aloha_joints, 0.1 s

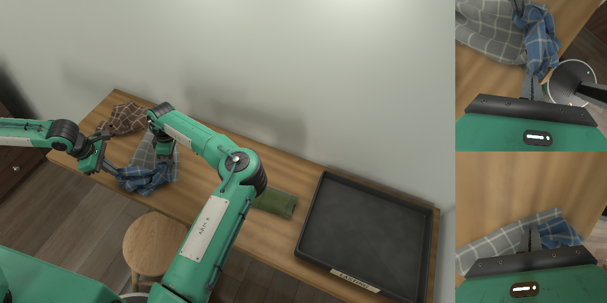R joints 96 11 -108 76 -74 82 -43, 618 -8 16, -15 -5 -99, -96 -25 16, 2. L joints 96 53 -102 123 89 -57 0, 504 138 59, 15 -39 -91, -94 -34 0, 3. Torso joints 579. Base. Camera 85 -393 927, 57 18 -80, 31 -95 0
[1.673, 0.919, -1.778, 2.146, 1.548, -1.003, -0.001, 0.02, 1.673, 0.191, -1.882, 1.323, -1.286, 1.433, -0.754, 0.02, 0.579, 0.000, 0.000, 0.000]

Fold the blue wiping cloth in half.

[1.672, 0.923, -1.777, 2.148, 1.549, -1.004, -0.003, 0.01, 1.661, 0.190, -1.885, 1.315, -1.286, 1.427, -0.762, 0.00, 0.578, 0.000, 0.000, 0.001]
